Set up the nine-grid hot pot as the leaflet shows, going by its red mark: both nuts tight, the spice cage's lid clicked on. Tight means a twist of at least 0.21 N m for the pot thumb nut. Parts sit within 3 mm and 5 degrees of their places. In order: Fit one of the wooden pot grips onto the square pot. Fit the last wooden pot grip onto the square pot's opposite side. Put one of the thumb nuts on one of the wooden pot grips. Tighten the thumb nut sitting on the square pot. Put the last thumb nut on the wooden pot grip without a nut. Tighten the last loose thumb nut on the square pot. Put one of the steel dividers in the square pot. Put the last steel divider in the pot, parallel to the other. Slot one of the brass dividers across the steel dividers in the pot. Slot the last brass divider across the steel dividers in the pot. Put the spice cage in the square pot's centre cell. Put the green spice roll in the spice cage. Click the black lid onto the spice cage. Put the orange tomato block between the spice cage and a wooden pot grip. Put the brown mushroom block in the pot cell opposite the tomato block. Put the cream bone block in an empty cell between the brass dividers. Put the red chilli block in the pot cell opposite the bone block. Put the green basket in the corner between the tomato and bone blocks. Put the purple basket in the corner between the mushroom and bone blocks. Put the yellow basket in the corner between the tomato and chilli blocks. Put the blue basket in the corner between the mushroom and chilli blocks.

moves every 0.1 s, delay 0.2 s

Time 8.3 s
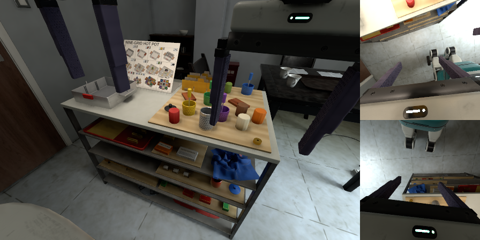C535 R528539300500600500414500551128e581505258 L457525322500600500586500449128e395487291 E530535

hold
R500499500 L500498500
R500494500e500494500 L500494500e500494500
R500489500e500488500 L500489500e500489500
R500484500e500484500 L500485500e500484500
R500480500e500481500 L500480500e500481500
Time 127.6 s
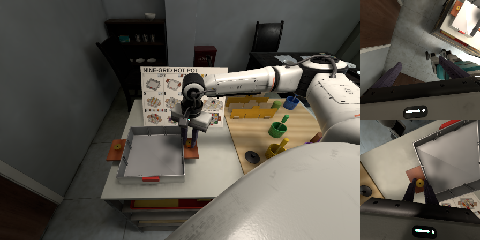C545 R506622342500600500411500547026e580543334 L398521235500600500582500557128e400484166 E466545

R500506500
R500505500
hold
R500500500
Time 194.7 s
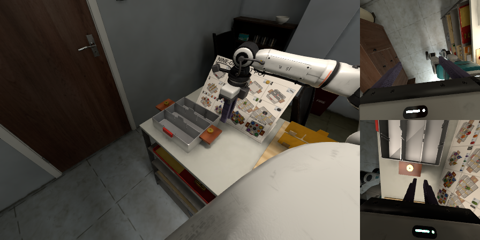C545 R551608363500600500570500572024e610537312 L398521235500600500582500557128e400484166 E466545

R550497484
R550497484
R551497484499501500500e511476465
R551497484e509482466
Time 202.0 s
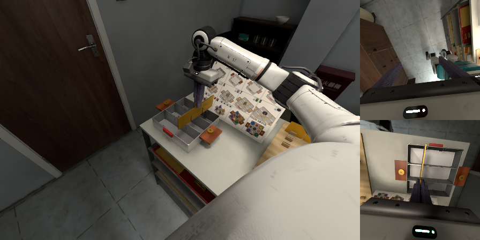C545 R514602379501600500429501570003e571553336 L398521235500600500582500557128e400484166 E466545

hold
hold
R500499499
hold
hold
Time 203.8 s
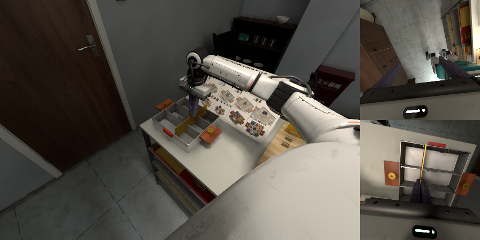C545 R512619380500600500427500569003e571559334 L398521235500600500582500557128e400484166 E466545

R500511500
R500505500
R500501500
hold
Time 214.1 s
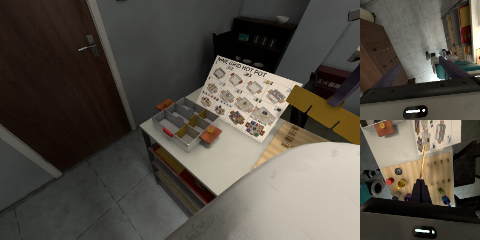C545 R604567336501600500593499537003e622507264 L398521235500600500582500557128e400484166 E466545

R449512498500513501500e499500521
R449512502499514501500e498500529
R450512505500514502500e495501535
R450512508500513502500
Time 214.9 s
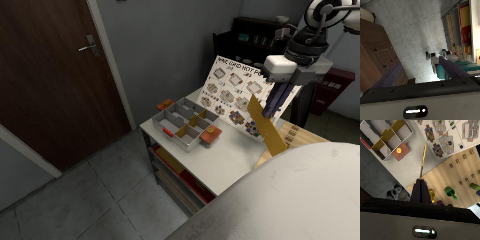C545 R560578338501600500600499496003e617513294 L398521235500600500582500557128e400484166 E466545

R475506513500508501500e482567541
R480504511500507501500e477566534
R481504511500506501500
R476505514500506500500e471530525
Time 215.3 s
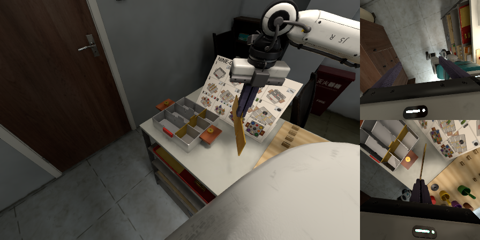C545 R546582344500600500598500480003e608541314 L398521235500600500582500557128e400484166 E466545

R468508520500509500500e467518526
R462509527501511500500e462513527
R461510531501512500500e463507524
R463510533500512501500e465499521
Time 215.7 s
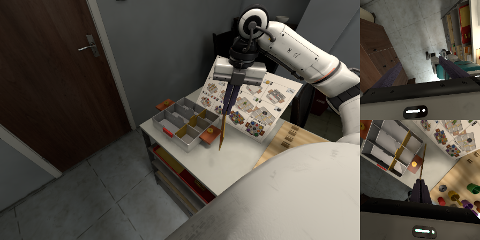C545 R533586352500600499595499468003e593551326 L398521235500600500582500557128e400484166 E466545

R465509535501512501500e465499518
R466509537501512501500e462502516
R467510539501511501500
R469511539501510501500
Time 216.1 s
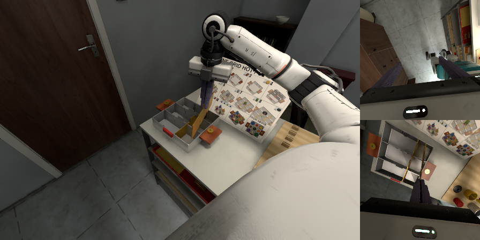C545 R517590367501600499587499451003e575552335 L398521235500600500582500557128e400484166 E466545

R473512536502510501500
R477514534502509501500
R480517531501507500500
R484517525501506500500
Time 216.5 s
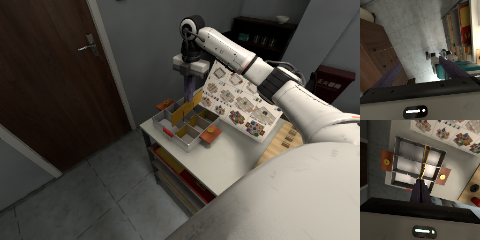C545 R504596383500600499578499437003e558551339 L398521235500600500582500557128e401484166 E466545

R489512517501504501500
R494506511501502501500
R498502506
hold
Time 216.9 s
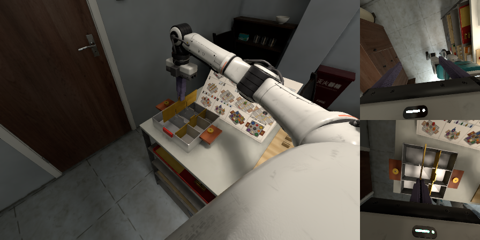C545 R498603393500600499573499432003e547550339 L398521235500600500582500557128e401484166 E466545

hold
hold
hold
R501502500
R502505500
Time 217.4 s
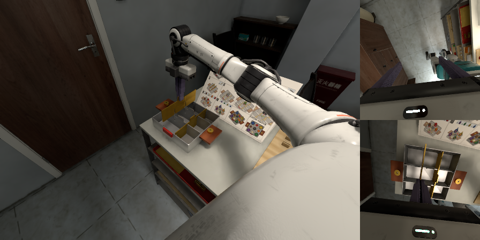C545 R497603394500600500573500431003e547550340 L398521235500600500582500557128e400484166 E466545

R502508500
R501510500
R500512499
R499512499
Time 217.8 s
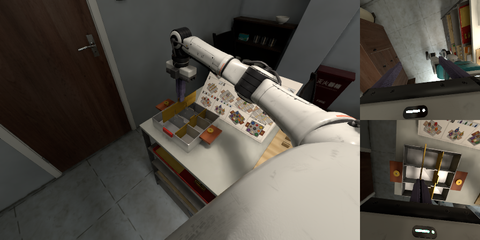C545 R498606394500600500573500431003e548552339 L398521235500600500582500557128e400484166 E466545

R500513500
R500516500
R500518500
R500518500
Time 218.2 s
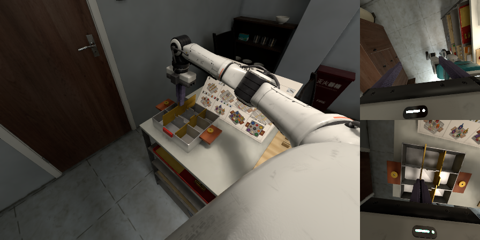C545 R498613394500600500573500431003e548555339 L398521235500600500582500557128e400484166 E466545

R500518500
R500515500
R501510499
R500506500
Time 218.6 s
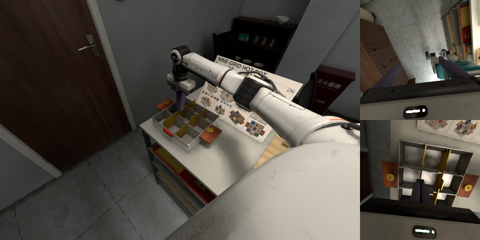C545 R498621394500600500573500431003e547558338 L398521235500600500582500557128e400484166 E466545

hold
hold
hold
R500499500500500500500
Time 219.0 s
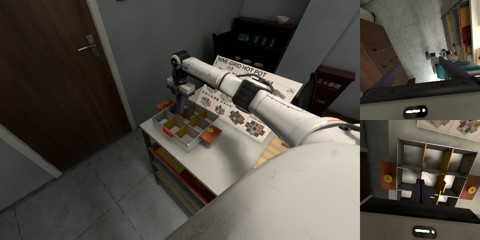C545 R498624394500600500573500431003e547559338 L398521235500600500582500557128e400484166 E466545

hold
hold
hold
R500500500500500500514
R500500500500500500513
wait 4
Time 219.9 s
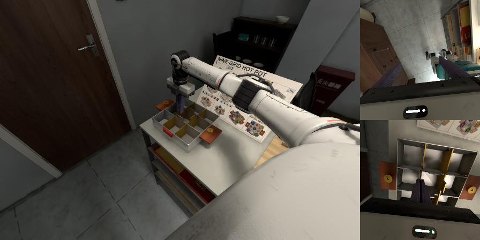C545 R498624394500600500573500431016e547559338 L398521235500600500582500557128e400484166 E466545

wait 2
R500495500
R501488499500500501540
R504479494500500501540
R507474488500500500540
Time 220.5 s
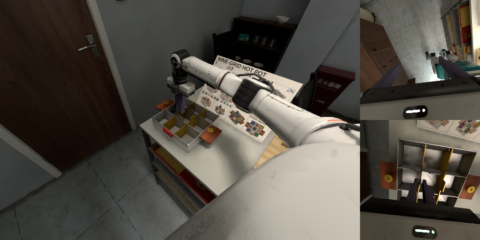C545 R498621394500600500573500431016e548558338 L398521235500600500582500557128e401484166 E466545

R512477480499500500540
R516483472499500500540
R519488467499500500526
R520491464
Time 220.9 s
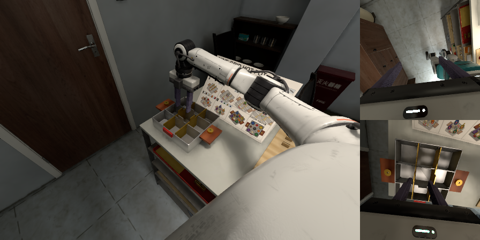C545 R503611385499600501573501432056e560557337 L398521235500600500582500557128e401484166 E466545

R521492463
R520492464
R520492464
R520492464
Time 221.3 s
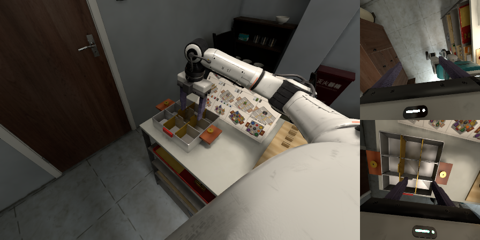C545 R512607369499600501573501432082e576557333 L398521235500600500582500557128e400484166 E466545

R519493466
R517494470
R512496478
R507497487
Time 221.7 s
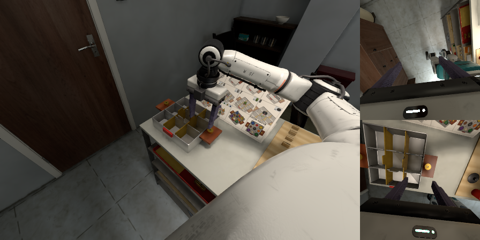C545 R520604355499600501573501432082e589554328 L398521235500600500582500557128e400484166 E466545

R503499494
R501500498
hold
hold
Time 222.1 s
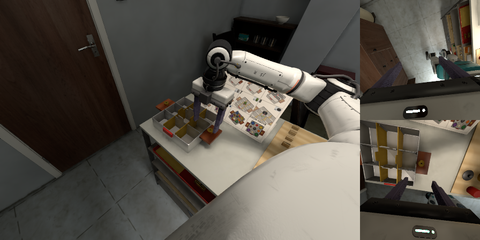C545 R522603351499600500573500431082e591553327 L398521235500600500582500557128e400484166 E466545

hold
B494500496
B483500489
B472501481
B461501473
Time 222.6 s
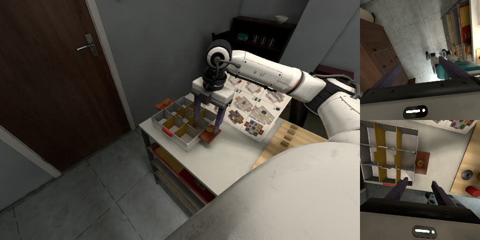C545 R522603351500600499573500431082e592553326 L398521235500600500582500557128e401484166 E466545

R502499499 B452501467
L501500500 B445502463
B441502459
B438502457
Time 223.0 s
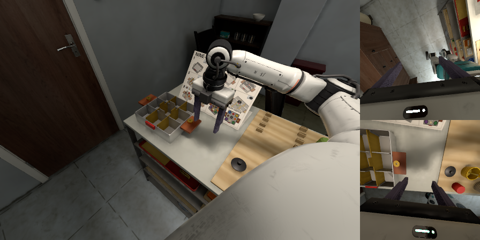C545 R522603351500600499573500431082e592553326 L398521235500600500582500557128e400484166 E466545

R500500500500501500500 B437503456
B438503457
B441502460
B447502464
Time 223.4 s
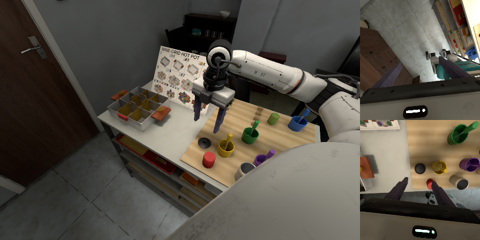C545 R522603351499600500572500431082e591553327 L398521235500600500582500557128e400484167 E466545

B455502469
B464501475
B474500482
R498501501 L499500501 B486500489
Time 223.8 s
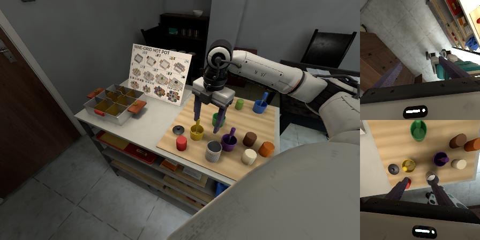C545 R522603351499600500572500431082e592553327 L398521235500600500582500557128e400484167 E465545

hold
hold
hold
hold
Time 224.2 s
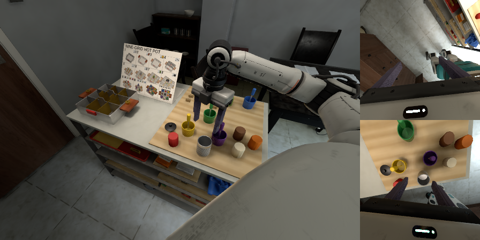C545 R522603351499600500572500431082e592553326 L398521235500600500582500557128e401484166 E466545

hold
hold
hold
R501500498500499500500
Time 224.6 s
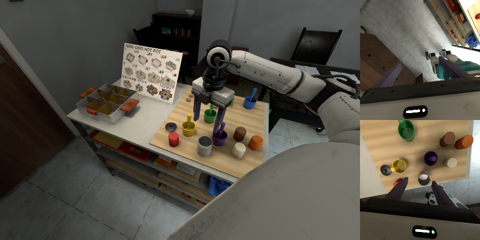C545 R522603351499600499572500431082e591553327 L398521235500600500582500557128e400484166 E466545

R502501496500497500500
R503502493500494500500
R504504490500491500500
R504506489500491500500
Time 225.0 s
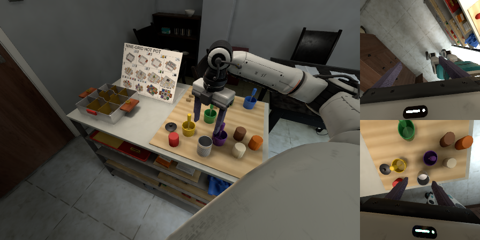C545 R523603349500600500576500435082e593552326 L398521235500600500582500557128e401484166 E466545

R504507490500492499500
R503506492500493500500
R502504495500496500500
R501502498
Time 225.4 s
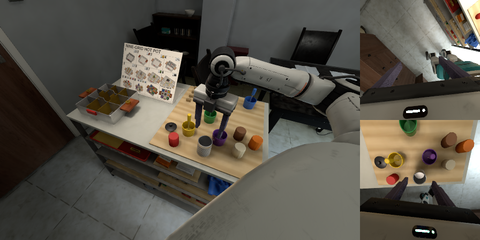C545 R525606345500600500583500445082e596552324 L398521235500600500582500557128e401484166 E466545

hold
hold
hold
hold
R500506500
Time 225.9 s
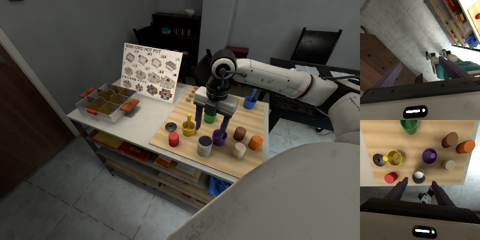C545 R525607344500600500584500446082e596552324 L398521235500600500582500557128e401484166 E466545

R499513501
R497521501500499500500
R496526501
R497525500
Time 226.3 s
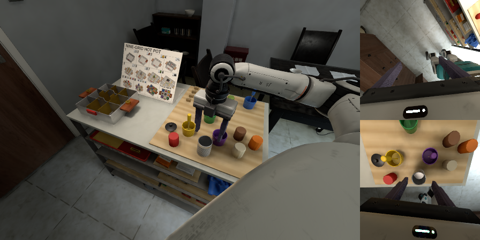C545 R524612345500600500584500446082e595553324 L398521235500600500582500557128e400484166 E466545

R499520500
R500513500
R500507500
R500503500
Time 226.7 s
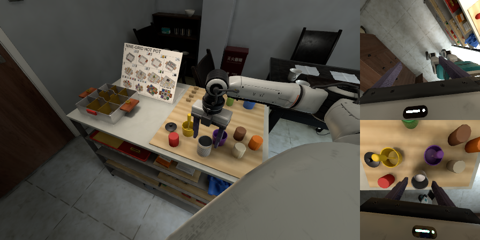C545 R523621345500600500584500446082e595556323 L398521235500600500582500557128e400484166 E466545

hold
hold
R500500500500500501464
hold
hold
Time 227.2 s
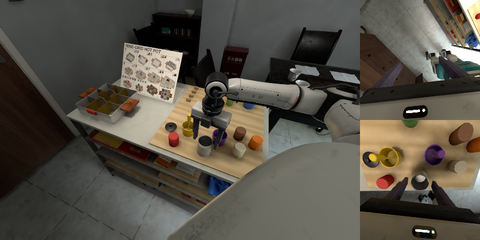C545 R523622345500600500584500446082e595556323 L398521235500600500582500557128e401484166 E466545

hold
hold
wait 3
R500492500
R500482500
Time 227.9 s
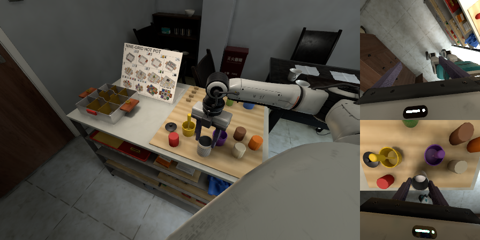C545 R523622345499600500584500446059e596556323 L398521235500600500582500557128e401484166 E466545

R500468500
R500457500
R500451500
R500450501
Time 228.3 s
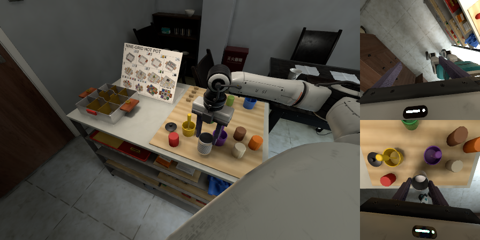C545 R523611345499600500584501446059e595553324 L398521235500600500582500557128e400484166 E466545

R499452503e491484510
R497458508e490478511
R494471519e487482511
R491485530e484487511
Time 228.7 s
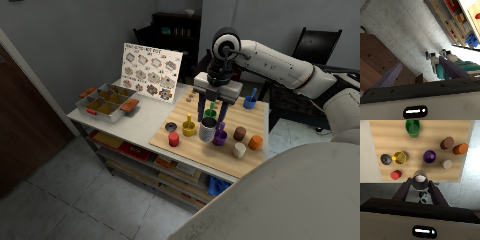C545 R523590346500600500584500446059e591546328 L398521235500600500582500557128e401484166 E466545

R489495539e483487511
R487499544501500500500e479488512
R487500545e476490512
R487501545e475491511
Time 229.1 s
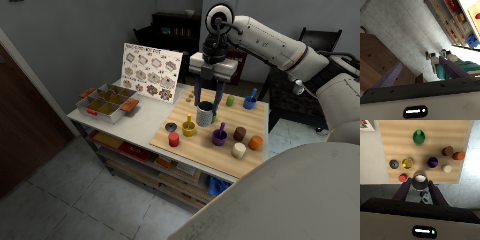C545 R519584360500600499584499446059e583540333 L398521235500600500582500557128e401484166 E466545

R488501544502500500500e474492510
R489501540e472496509
R491501529
R494501518
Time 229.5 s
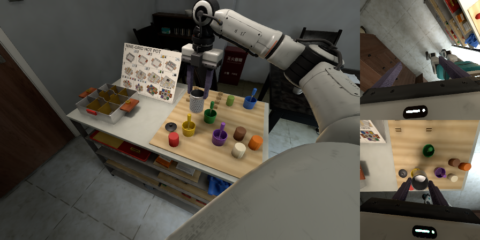C545 R514583379500600499584499446059e570537338 L398521235500600500582500557128e401484166 E466545

R498501509
hold
R500500500
hold
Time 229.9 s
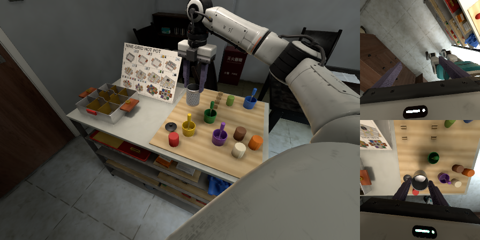C545 R512584386500600500584500446059e566536339 L398521235500600500582500557128e401484166 E466545

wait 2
B503500502
B512500509
B524500519
B536501528
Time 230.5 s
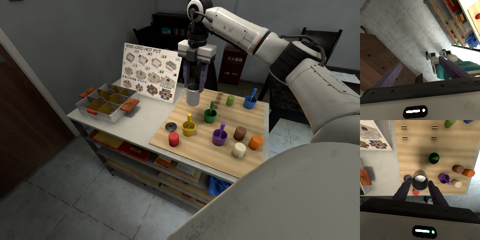C545 R511584386500600500584500446059e565537341 L398521235500600500582500557128e400484167 E465545

R497502502 B546502536
L498501500 B553502542
R498500500500500499500 B558502546
B561503549
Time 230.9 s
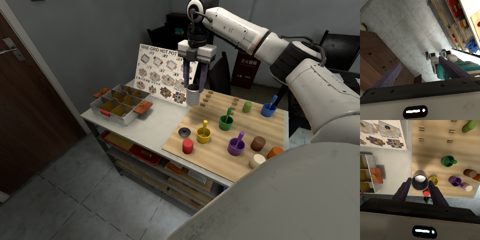C545 R511584386500600500584500446059e562537343 L398521235500600500582500557128e399484167 E465545

L500500500 B562503549
B559503547
B554502543
B547502538
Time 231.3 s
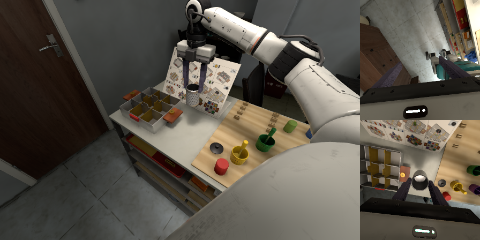C545 R511584386501600500584499446059e562536343 L398521235500600500582500557128e400484167 E466545

B538501531
B527501522
R502498499 L501499499 B515500512
R503498499
